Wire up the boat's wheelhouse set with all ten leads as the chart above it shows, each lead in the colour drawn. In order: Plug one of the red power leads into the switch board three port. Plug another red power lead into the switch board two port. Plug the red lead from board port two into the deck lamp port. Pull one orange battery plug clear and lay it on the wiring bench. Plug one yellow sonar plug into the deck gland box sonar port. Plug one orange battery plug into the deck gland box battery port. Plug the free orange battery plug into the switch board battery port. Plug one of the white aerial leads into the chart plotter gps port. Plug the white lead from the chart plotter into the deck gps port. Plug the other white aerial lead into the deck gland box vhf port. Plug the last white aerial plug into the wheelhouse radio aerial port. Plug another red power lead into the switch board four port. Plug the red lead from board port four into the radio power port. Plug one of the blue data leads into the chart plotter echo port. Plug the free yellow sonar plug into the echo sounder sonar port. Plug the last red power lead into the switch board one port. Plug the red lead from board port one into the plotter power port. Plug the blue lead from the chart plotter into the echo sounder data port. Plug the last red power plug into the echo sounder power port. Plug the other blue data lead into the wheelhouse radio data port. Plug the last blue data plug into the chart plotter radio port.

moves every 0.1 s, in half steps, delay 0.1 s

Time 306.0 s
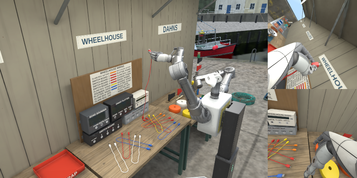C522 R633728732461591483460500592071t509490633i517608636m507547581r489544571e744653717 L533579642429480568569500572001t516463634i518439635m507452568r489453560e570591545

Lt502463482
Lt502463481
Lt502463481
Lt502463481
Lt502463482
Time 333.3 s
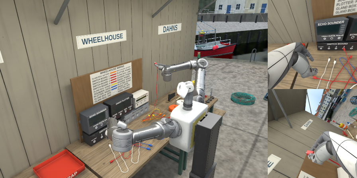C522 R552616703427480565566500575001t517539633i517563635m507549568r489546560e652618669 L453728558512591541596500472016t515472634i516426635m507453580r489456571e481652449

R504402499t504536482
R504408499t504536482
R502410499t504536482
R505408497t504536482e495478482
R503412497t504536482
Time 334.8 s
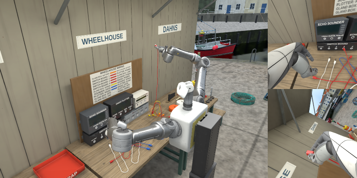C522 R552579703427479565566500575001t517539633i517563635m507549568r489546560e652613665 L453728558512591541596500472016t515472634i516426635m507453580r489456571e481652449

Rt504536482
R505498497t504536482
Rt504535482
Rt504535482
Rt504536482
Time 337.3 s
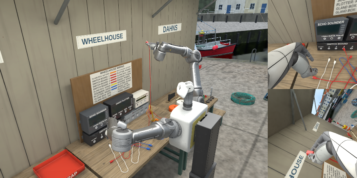C522 R529564661427479565566500575001t517539633i517563635m507549568r489546560e623591643 L453728558512591541596500472016t515472634i516426635m507453580r489456571e481651449

Rt504535482
Rt504535482
Rt504535482
Rt504535482
Rt504535482
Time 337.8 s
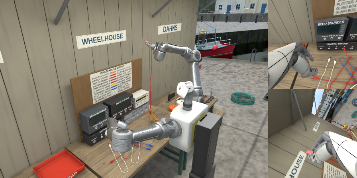C522 R528564661427479565566500575001t517539633i517563635m507549568r489546560e623591643 L453728558512591541596500472016t515472634i516426635m507453580r489456571e481651449

Rt504535482
Rt504535482
Rt504535482
Rt504535482
Rt503535482
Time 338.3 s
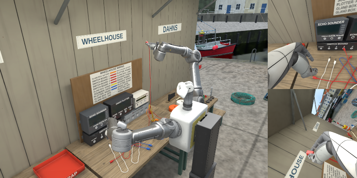C522 R528564661427479565566500575001t517539633i517563635m507549568r489546560e623591643 L453728558512591541596500472016t515472634i516426635m507453580r489456571e481651449

Rt503535482 L504498499499506496500
Rt503535482 L502500499501516490500
Rt503535482 L500500500501528482500
Rt503535482 L498500501503536476500
Rt503535482 L493498502502542471500
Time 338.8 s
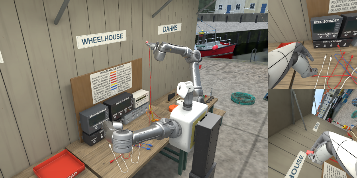C522 R529564661427479565566500575001t517539633i517563635m507549568r489546560e623591643 L454728558530588537589488455016t515472634i516426635m507453580r489456571e482653448

Rt503535482 L491498503501544471500
Rt503535482 L492498506499540475500e468508530
Rt503535482 L498498506499528483500e475514520
Rt503535482 L503500503499516489500e482522511
Rt503535482 L503496503500512492500e483528507
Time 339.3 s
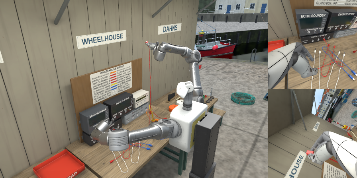C522 R528564661427479565566500575001t517539633i517563635m507549568r489546560e623591643 L452728558554581523569473433016t515472634i516426635m507453580r489456571e477654453

Rt503535482 L504498501499512491500e481538507
Rt503535482 L502500501498512493500e482544505
Rt503535482 L501500502498512493500e481550507
Rt503535482 L501498502498512493500e481552509
Rt503535482 L501498502497516489500e478564512
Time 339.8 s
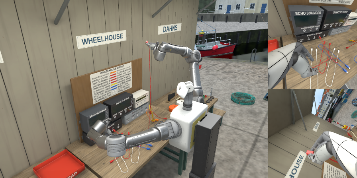C522 R528564661427479565566500575001t517539633i517563635m507549568r489546560e623591643 L453728558562577515559467426016t515472634i516426635m507453580r489456571e473664454

Rt503535482e497496495 L501498502494522486500e467582525
Rt503535482 L501500502495520490500e474568523
Rt503535482 L502498501497510495500
Rt503535482
Rt503535482
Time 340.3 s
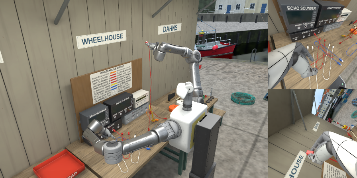C522 R528564661427479565566500575001t517539633i517563635m507549568r489546560e623592642 L452728558570572505546460420016t515472634i516426635m507453580r489456571e468678458

Rt503535482
Rt503535482
Rt503535482 L501500502
Rt503535482 L501500504
Rt503535482
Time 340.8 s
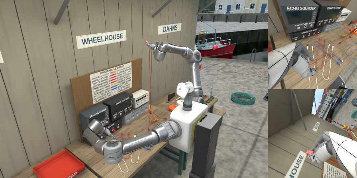C522 R528564661427479565566500575001t517539633i517563635m507549568r489546560e623592642 L452728558570572504546460420016t515472634i516426635m507453580r489456571e467678458

Rt503535482
Rt503535482
Rt503535482
R504498499t503535482i508463478
R502498499t503535482 B500499500
R499498496t503535482 B500498500
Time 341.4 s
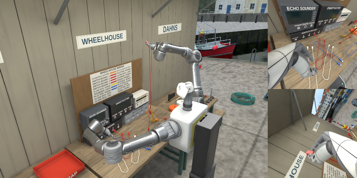C522 R529564661427479565566500575001t517539633i517563635m507549568r489546560e623592642 L452728558570572504546460420016t515472634i516426635m507453580r489456571e467678459

R497500495t503535482 B499496500
R498500493t503535482 B499494500
R497498491t503535482 B499492500
R495496490t503535482 B499491500
R489498488t503535482 B498490500
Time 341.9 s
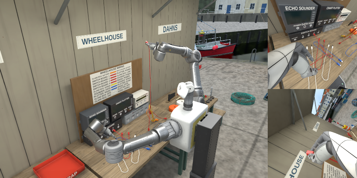C522 R528564660427479565566500575001t517539633i517563635m507549568r489546560e623591643 L455728560570572504546460420016t515472634i516426635m507453580r489456571e470678461

R486500485t503535482 B498489500
R484498483t503535482 B498487500
R485498481t503535482 B498486500
R484498483t503535482 B498485500
R484498483t503535482 B498485500
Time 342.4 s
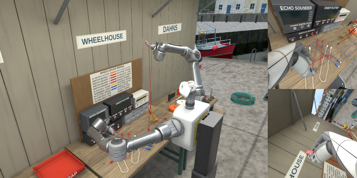C522 R528564660427479565566500575001t517539633i517563635m507549568r489546560e623590644 L460728564570572504546460420016t515472634i516426635m507453580r489456571e475678465

R481498480t503535482 B498484500
R480500477t503535482 B498484500
R478500476t503535482 B498483501
R479498479t503535482 B497483501
R479498479t503535482 B497483500
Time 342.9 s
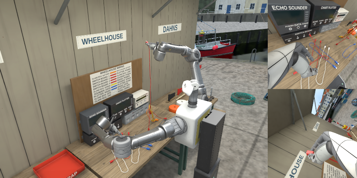C522 R528564660427479565566500575001t517539633i517563635m507549568r489546560e622589645 L466728570570572505546460421016t515472634i516426635m507453580r489456571e482678471

R481498480t503535482e470492480 B498484500
R481498480t503535482 Le497506503 B498484500
R479500479t503535482 B498484500
R481500480t503535482 B497485500
R485498481t503535482 B498486500
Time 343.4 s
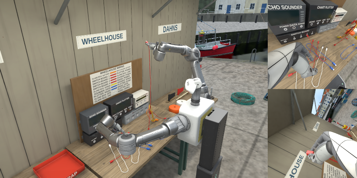C522 R528564660427479565566500575001t517539633i517563635m507549568r489546560e622587645 L473728576570572504546460421016t515472634i516426635m507453580r489456571e488679476

R487498481t503535482 B498486500
R486498483t503535482 B498487500
R487498488t503535482 B498489500
R490498486t503535482 B499490500
R491498487t503535482 B499491500
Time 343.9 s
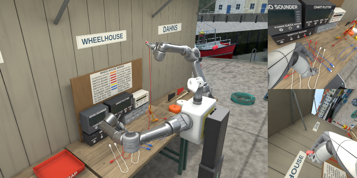C522 R528564661427479565566500575001t517539633i517563635m507549568r489546560e622588646 L478728580570572504546460421016t515472634i516426635m507453580r489456571e493679481

R494498492t503535482 B499493500
R498498493t503535482 B499495500
R500498494t503535482 B499496500
R501498496t503535482
Rt503535482
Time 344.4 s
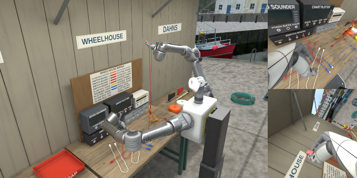C522 R528564660427479565566500575001t517539633i517563635m507549568r489546560e622588646 L480728582570572504546460421016t515472634i516426635m507453580r489456571e495679482

Rt503535482
Rt503535482
Rt503535482
Rt503535482
Rt503535482
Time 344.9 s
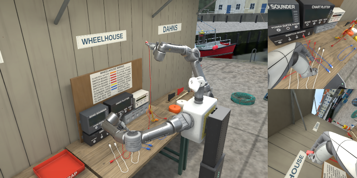C522 R528564660427479565566500575001t517539633i517563635m507549568r489546560e622588646 L480728582570572505546460421016t515472634i516426635m507453580r489456571e495679482

Rt503535482
Rt503535482
Rt503535482
R504498499t503535482
Rt503535482
Rt503535482 L523500513501500504500t501497500i500504500
Rt503535482 L549506530499498510500t500496499i500505499
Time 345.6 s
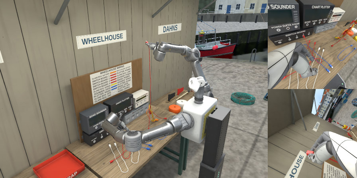C522 R528564660427479565566500575001t517539633i517563635m507549568r489546560e622588646 L481729583569572505546461420016t515472634i516427635m507453580r489456571e495678482

Rt503535482 L575510548500498515500t500501500i500501500
Rt503535482 L594512560499498518500t500499500i500502500
Rt503535482 L605514568498498520500t500494499i501507499m500500499
Rt503535482 L607516568499498523500t500501500i500499500m499500500
Rt503535483 L607516568499496523500t500499500i500499500m500500501
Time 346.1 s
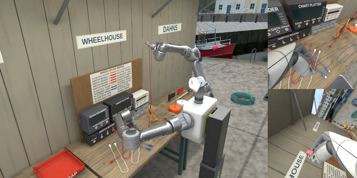C522 R529564660427479565566500575001t517539633i517563635m507549568r489546560e622588646 L502733596558582504553467422008t516467633i517433635m507453579r489456571e492679486

Rt503535483 L607516568498496520500t500494499i501506499m500500499r500500499
Rt503535482 L604516570498498520500t499502501i499498501m501500500r500501500e452522615
Rt503535482 L604516570497498522500t500500501i499500500m499500500e453524638
R506498502t503535482e496500501 L605516568497496522500t499503501i499496501m500500501r500500501e463530662
Rt503535482 L607516568497496522500
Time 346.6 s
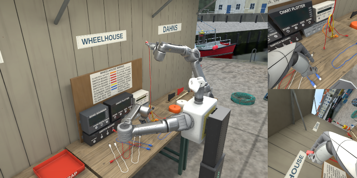C522 R528564660427479565566500575001t517539633i517563635m507549568r489546560e622589645 L531739616539592504561478424010t515468634i516432635m507453580r489457571e480686522

Rt503535483 L603516573498496520500
Rt503535483 L600520577496498520500
Rt503535482 L589522584497498518500
Rt503535482 L581524592497498516500
Rt503535482 L573526596497498516500
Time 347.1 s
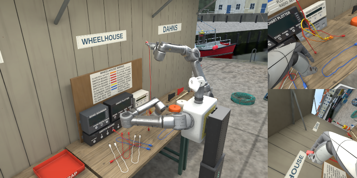C522 R528564661427479565566500575001t517539633i517563635m507549568r489546560e622588645 L554745638523597502566486426010t515468634i517431636m507453580r489457572e486693572

Rt503535483 L572528599497498516500
Rt503535483 L570528599498498514500
Rt503535483 L570528601498498514500
Rt503535482 L568528598496498513500
Rt503535482 L568528598496498513500e595486594
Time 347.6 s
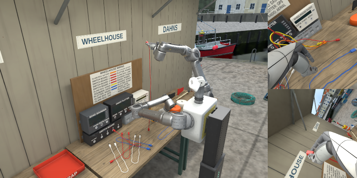C522 R529564661427479565566500575001t517539633i517563635m507549568r489546560e622588645 L572753664509600498569492428010t515468634i517431636m507453580r489457572e508694606

Rt503535482 L552530596498500512500e586484574
Rt503535482 L533530592501500511500
Rt503535482 L501532584500500506500
Rt503535482 L473534575501498504500
Rt503535483 L455536572501498504500
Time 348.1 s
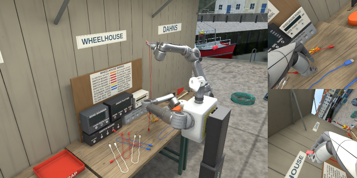C522 R529564661427479565566500575001t517539633i517563635m507549568r489546560e622588645 L577761687500600496570497428010t515468634i517431636m507453580r489457572e526693619

Rt503535483 L453536571501500504500
Rt503535482 L453536571501500504500
Rt503535482 L455536572501500502500
Rt503535482 L460532563501500502500e529530509
Rt503535483 L463528552501500502500e527524508
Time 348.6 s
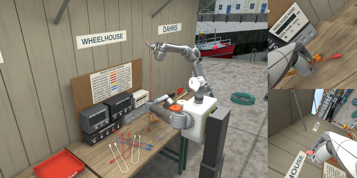C522 R529564661427479565566500575001t517539633i517563635m507549568r489546560e622588645 L567770705496600495570499429010t515468634i517431636m507453580r489457572e533696622

Rt503535483 L474518530501500502500e519514506
Rt503535483 L486506512
Rt503535482
Rt503535482 L497498497
Rt503535483
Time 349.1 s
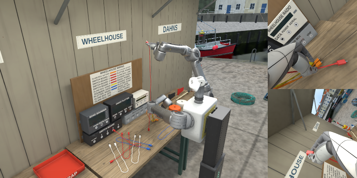C522 R529564661427479565566500575001t517539633i517563635m507549568r489546560e622588645 L563773710495600495570500429010t515468634i517431636m507453580r489457572e537699624

Rt503535483
Rt503535483
Rt503535482 L497498495
Rt503535482
Rt503535483
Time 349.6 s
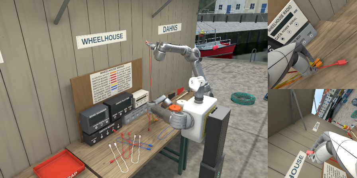C522 R529564661427479565566500575001t517539633i517563635m507549568r489546560e622588645 L563773710495600495570500429010t515468634i517431636m507453580r489457572e537699624

Rt503535483
Rt503535483
Rt503535483 L500498500t500497500i500503500
Rt503535483 L492502506t501494500i501506500
Rt503535482i508463478 L484508512
Rt503535482 L476514516t501495500i501506500
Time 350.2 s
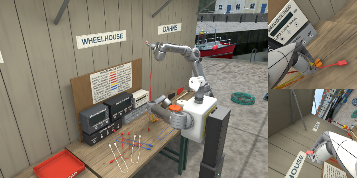C522 R529564661427479565566500575001t517539633i517563635m507549568r489546560e622588645 L561774712495600495570500429003t516463634i517436636m507453580r489457572e538699624

Rt503535483 L476516516t500496500i500506500
Rt503535483 L482518511t501496500i500506500
Rt503535483 L490520505t501496500i501506500
Rt503535483 L496522501t501496500i501506499
Rt503535483 L499522498t501496500i501506499
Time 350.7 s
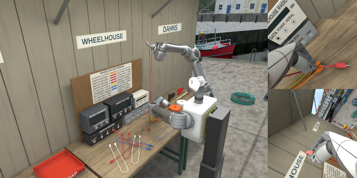C522 R529564661427479565566500575001t517539633i517563635m507549568r489546560e622588645 L557780715495600495570500429000t517458634i518443636m507453580r489457572e540703624

Rt503535483 L501520496t501495500i501505498
Rt503535483 L501518496t501494500
Rt503535483 L501514498t501493499i500503499
Rt503535483 L501510498t501496499i500499501
Rt503535483 Li500499500
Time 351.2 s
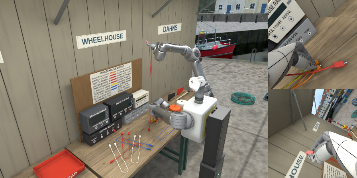C522 R529564660427479565566500575001t517539633i517563635m507549568r489546560e622588645 L557783715495600495570500429000t517458636i518445636m507453580r489457572e541705624

Rt503535483 Lt501496498
Rt503535483 Lt502477491i503520491m500500497r500500497
Rt503535483 Lt504469486i505529486
Rt503535483 Lt506469486i505528486m500500496r500500497
Rt503535483 Lt506471486m500500497r500500497
